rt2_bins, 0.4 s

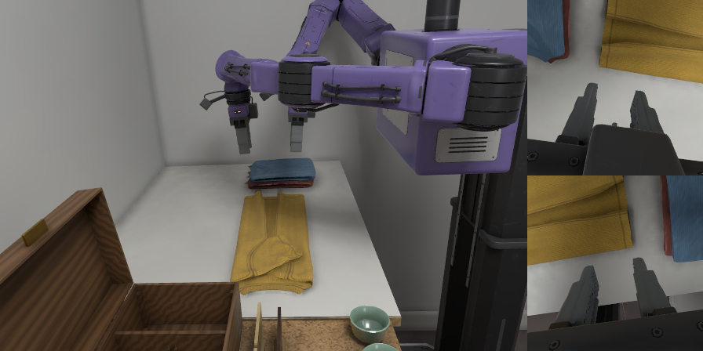R 336 -183 973, 7 0 -100, 0 -100 0, 40. L 475 -185 973, -7 0 -100, 1 100 0, 40. Base. Camera 364 848 1289, 6 -93 -36, -100 -4 -5

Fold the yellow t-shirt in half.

0 128 128 100 128 128 128 145 128 128 100 128 128 128 146 128 128 128
